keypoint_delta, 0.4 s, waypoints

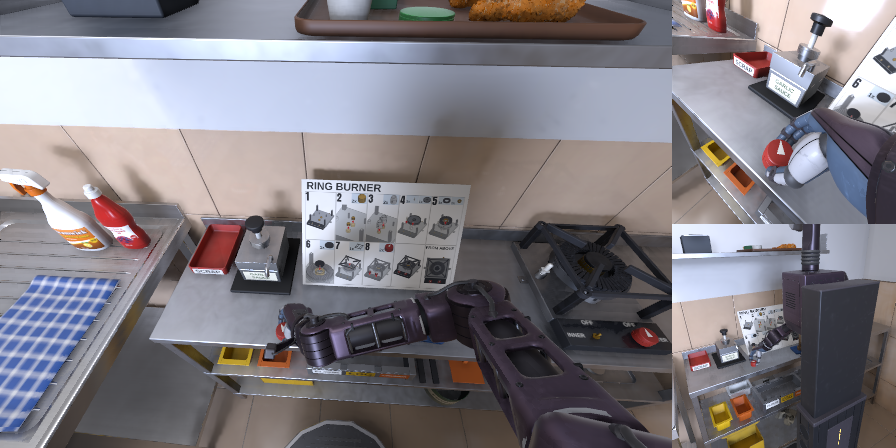R -122 632 235, -36 93 -8, -21 0 98, 31, tips 13 17 104, 20 60 105, 5 60 105, -8 35 47, -18 35 42. Base. Camera 678, 0 74 67, 100 0 0

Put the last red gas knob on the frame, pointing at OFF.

R502500500496499514502499485t501518495i499491498m500491497r500500500l500500500 B471394498
